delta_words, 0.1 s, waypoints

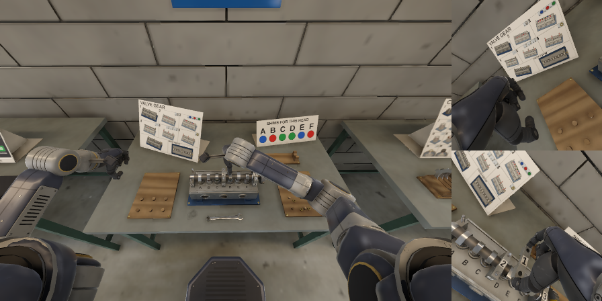R 10 528 380, 0 100 0, -13 0 99, 43, tips 15 6 125, 15 84 125, 6 45 63, -10 42 56, -22 42 51. L -401 500 336, 0 100 0, 1 0 -100, 20, tips 17 -22 106, 17 -72 108, 6 -43 74, -10 -40 66, -22 -39 60. Base. Head 0 49. Camera 742, 0 75 66, 100 0 0

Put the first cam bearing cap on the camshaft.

R left 78 up 2 near 4 cw 1 close 14t500513499i501488499m500500500r500499501l501500501 L right 1 open 1t500500500i500499500m500500500r500500500l500500500 B500500500 E498500
